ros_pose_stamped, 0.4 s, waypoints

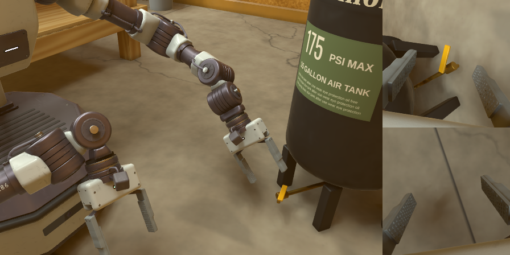R 482 -8 183, 52 -18 -83, -11 -98 15, 104. L 607 376 143, 68 -12 -72, -73 -12 -67, 89. Camera 831 -305 731, -47 69 -54, 82 57 0
right_pose: {position: {x: 0.4823, y: -0.0081, z: 0.1826}, orientation: {x: 0.957, y: -0.030, z: 0.274, w: 0.087}}
right_gripper: {position: 0.1040}
left_pose: {position: {x: 0.6069, y: 0.3764, z: 0.1432}, orientation: {x: -0.678, y: 0.633, z: -0.314, w: 0.204}}
left_gripper: {position: 0.0887}

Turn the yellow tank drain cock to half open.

right_pose: {position: {x: 0.4823, y: -0.0081, z: 0.1824}, orientation: {x: 0.957, y: -0.030, z: 0.274, w: 0.087}}
left_pose: {position: {x: 0.5930, y: 0.3787, z: 0.1575}, orientation: {x: -0.677, y: 0.634, z: -0.315, w: 0.203}}
left_gripper: {position: 0.1040}
